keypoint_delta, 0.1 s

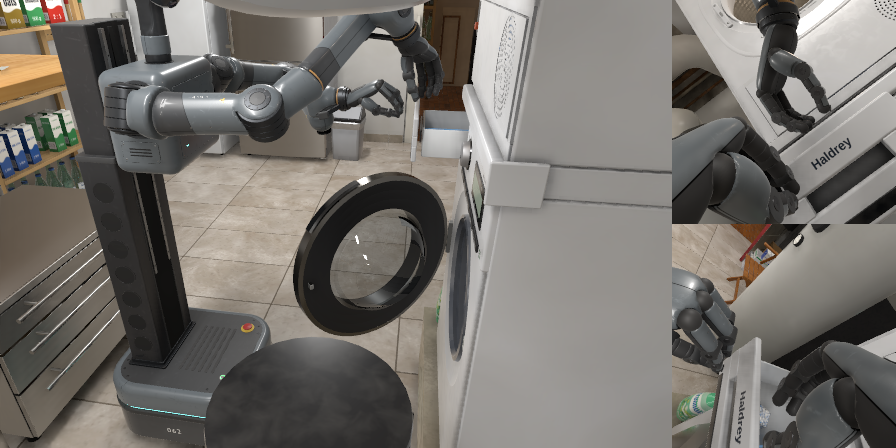R 202 250 1137, 16 98 -13, 63 -1 77, 25, tips 17 26 123, 25 66 124, 6 68 124, -14 68 121. L 159 314 1219, 82 53 -21, -51 85 14, 0, tips 16 -41 123, 24 -52 124, 6 -50 124, -13 -51 121. Camera 1365, 0 47 88, 100 0 0

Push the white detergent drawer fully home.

R456504480504501507497500496t500502500i500498500m500495500r501494500 L524501481498504500503497499t501497500i500502499m500500500r500500500
